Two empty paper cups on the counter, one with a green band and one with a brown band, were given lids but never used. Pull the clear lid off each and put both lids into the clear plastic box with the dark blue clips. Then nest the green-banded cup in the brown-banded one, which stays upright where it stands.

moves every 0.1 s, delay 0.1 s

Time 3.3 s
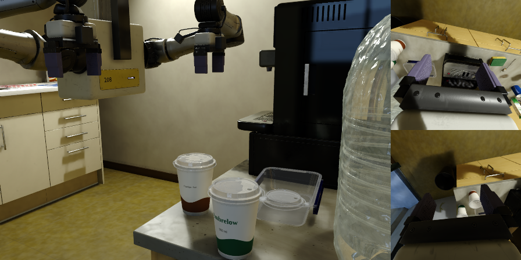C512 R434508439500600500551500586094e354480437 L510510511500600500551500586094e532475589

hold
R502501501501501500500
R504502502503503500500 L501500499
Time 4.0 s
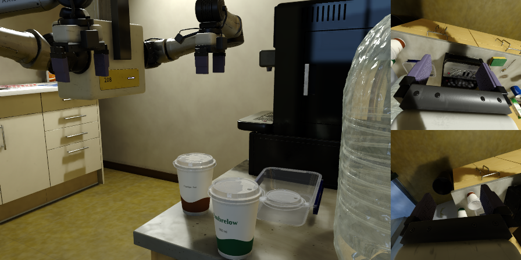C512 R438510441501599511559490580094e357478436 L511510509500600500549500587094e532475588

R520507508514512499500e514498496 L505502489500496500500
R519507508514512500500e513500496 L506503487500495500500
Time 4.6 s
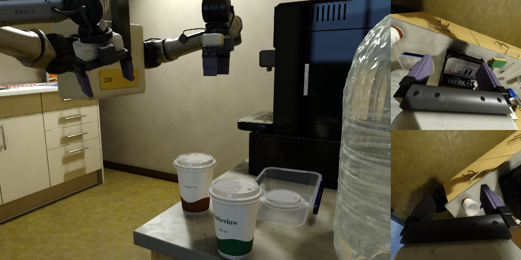C512 R451515447508591541578469554094e366477434 L516511500499600500538500592094e529475581

R520507508514512499500 L508503482499493499500
R519507508514512499500 L508503483499493499500
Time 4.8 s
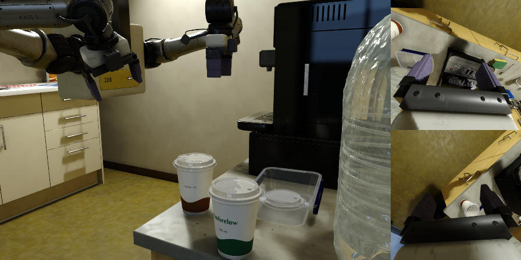C512 R455516448511588547581465547094e368477433 L517512498499600501535500594094e527476578

R519506508513512499500 L508503483500493500500
R520506508514512499500e509508497 L508503482500493500500
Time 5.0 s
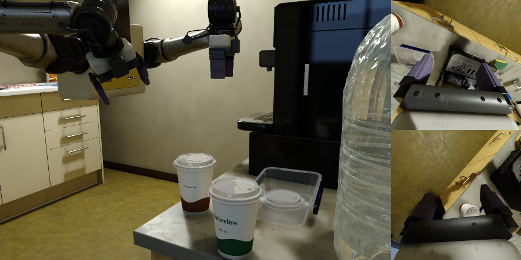C512 R459517450516582554585460535094e370478433 L519513494500600500530500596094e525476575

R521506507514512499500 L508502482500494500500
R520507507514512500500 L509503483500494500500
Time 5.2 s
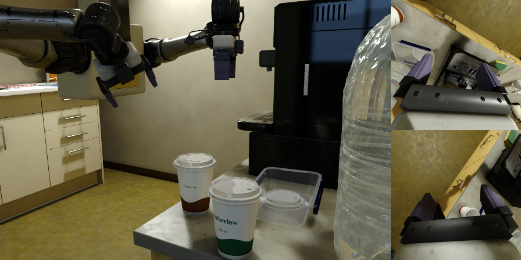C512 R464519452523574563588456520094e372479432 L521514489500600500523500597094e522477571

R520506507514512500500 L509503483500493499500
R520506507514512499500 L508503483499493499500
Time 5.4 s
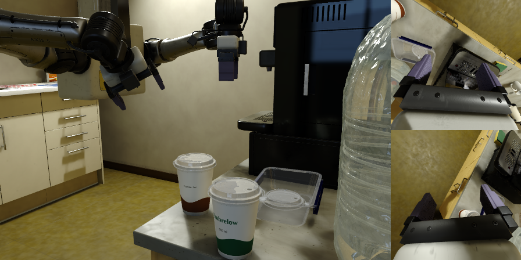C512 R469521454529568568589455507094e374480432 L523514485500600501518500598094e520478567

R520506506513512499500e508513497 L507503483499494500500
R520506506513512499500e508516497 L507503485500494500500
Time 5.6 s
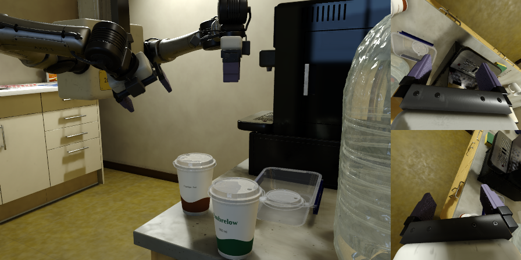C512 R472521455534562571589455497094e376482431 L525515482500600500514500599094e516478563

R520506506514512499500e506515498 L506502486500495500500
R520506506514512500500e507517498 L505502488500496500500
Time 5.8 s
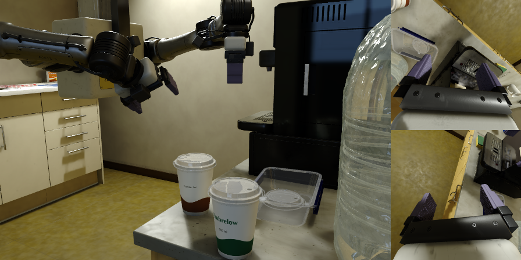C512 R477523456540555573588456485094e378485431 L526515479500600500510500600094e513478559

R520506506514512500500e505516499 L504501490500496499500
R521506506513512499500 L504501493500497499500
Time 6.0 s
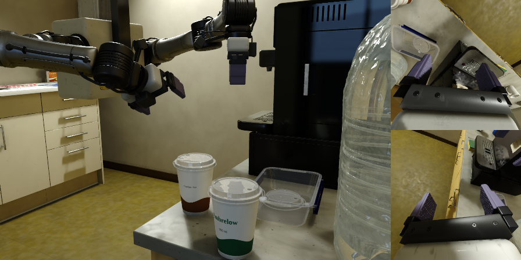C512 R482524458548545575586459469094e379489430 L528516476499600500506500600094e509479555

R520506506513512499500 L503501495
R520506506514512499500 L502500497499499500500
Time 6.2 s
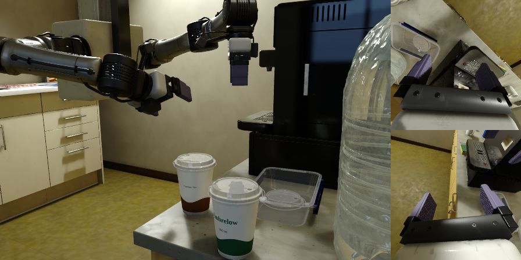C512 R486526459554539575583462460094e381492430 L528516475500600501504499600094e505480552

R519509506514512499500 L501501498
R518510506514512499500
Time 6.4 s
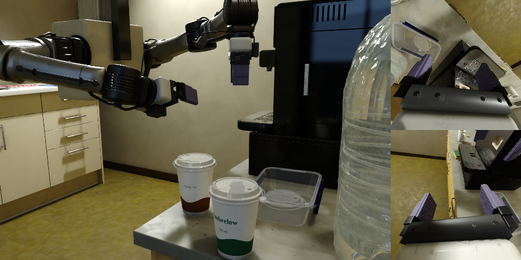C512 R490527460561531573579466449094e382495430 L529516474500600500504500600094e504480551

R517510505514512500500
R516510504514512500500
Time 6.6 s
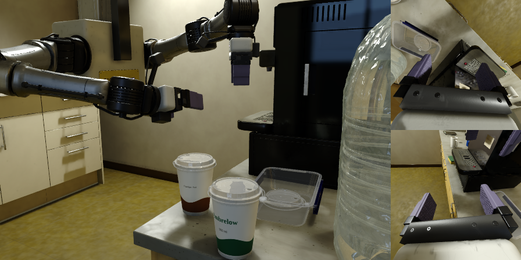C512 R495530462569521569572473436094e383503430 L529516474500600500503500600094e504480551

R515511504513512499500
R514513504513512499500 L500500500
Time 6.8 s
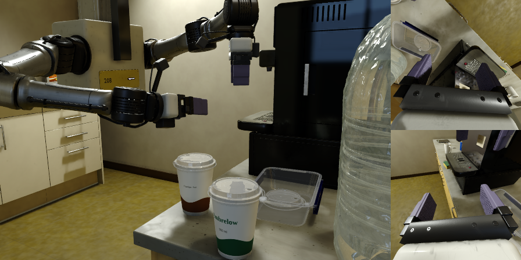C512 R499532463575514565566481428094e383510431 L529516474500600500503500600094e504480551

R513514505514512499500
R512514504513512499500
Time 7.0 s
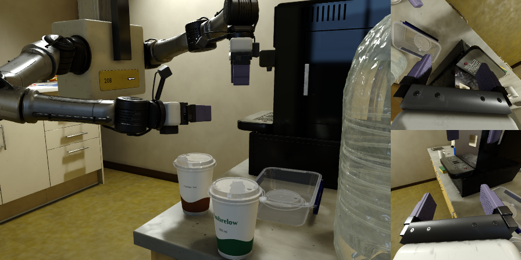C512 R502535464580508559560488421094e384518433 L529516474500600500503500600094e504480551

R509512503510509500500
R505508501507506500500
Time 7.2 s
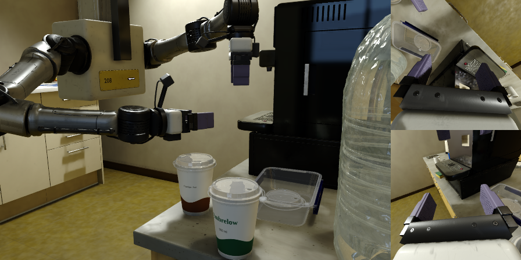C512 R504538465585502552552496415094e384526435 L529516474500600500503500600094e504480551

R503504499504503500500
hold
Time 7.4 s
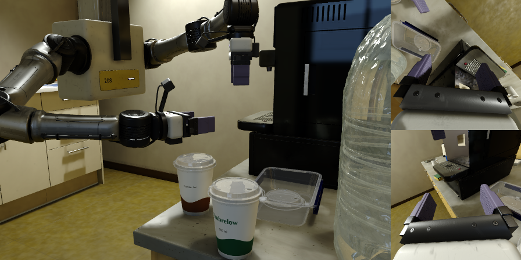C512 R505539465587501550550499413094e384530437 L529516474500600500503500600094e504480551

R500500500
hold
hold
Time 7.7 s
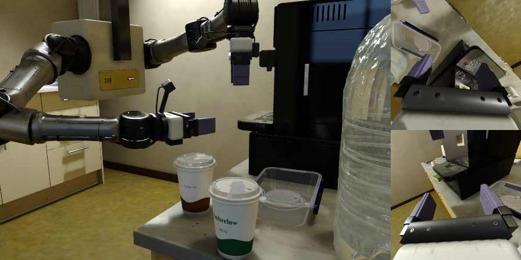C512 R505539465587500549549500413094e384531438 L529516474500600500503500600094e504480551

B503500495
B509500483
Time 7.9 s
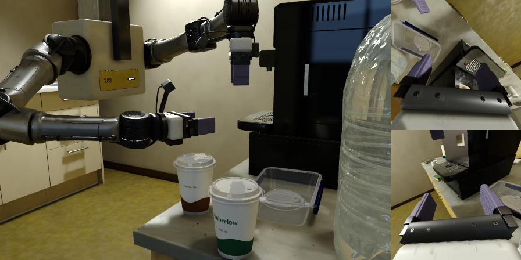C512 R505539465587500549549500413094e384531437 L529516474500600500504500600094e504480551

B518500467
B526501452
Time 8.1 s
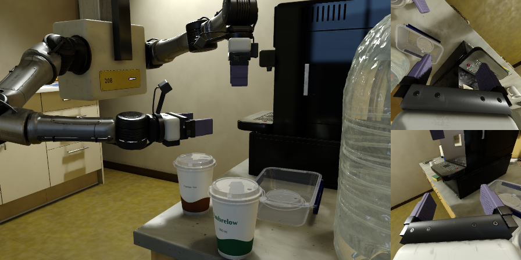C512 R503540461589500546546500411094e382531437 L527516469500600500507500600094e505480548

B532502440
B536503434
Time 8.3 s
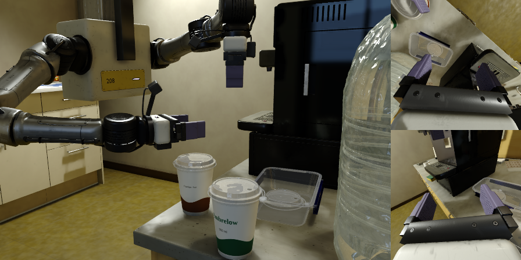C512 R499539450592500539539500408094e377531437 L523516456500600500515500599094e507480539

B537505433
B534506436
